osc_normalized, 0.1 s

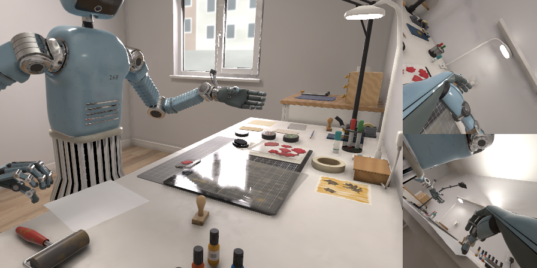R 211 -312 41, 60 48 -64, 50 41 76, 41, tips 16 60 127, 25 117 127, 6 118 127, -11 118 122, -27 121 106. L 528 323 259, 42 -90 14, -90 -40 15, 108, tips 16 -23 126, 25 -155 127, 7 -155 127, -11 -156 122, -28 -156 103. Camera 898 -661 371, -48 84 -26, 86 50 2

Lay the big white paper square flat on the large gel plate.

[-0.025, -0.018, -0.070, 0.069, -0.090, -0.007, 0.24, 0.000, 0.000, 0.000, 0.000, 0.000, 0.000, 0.000, 0.000, 0.000, 0.000, 0.000, 0.000, 0.000, 0.000, 0.000, 0.000, 0.000, 0.000, 0.000, 0.000, 0.000, -1.00, 0.000, 0.000, 0.000, 0.000, 0.000, 0.000, 0.000, 0.000, 0.000, 0.000, 0.000, 0.000, 0.000, 0.000, 0.000]
